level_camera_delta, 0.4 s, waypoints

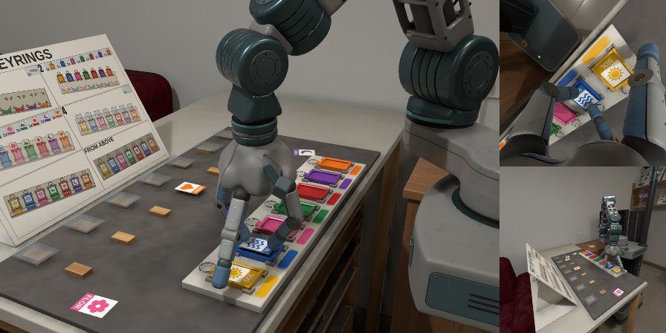R 15 386 643, 5 99 9, -89 0 45, 28, tips 0 -22 158, 117 0 145, 0 26 158, -112 0 147. Camera 1276, 0 39 92, 100 0 0

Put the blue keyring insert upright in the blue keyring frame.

R501504500500500500490t500504498i504500497m500494497r494500496
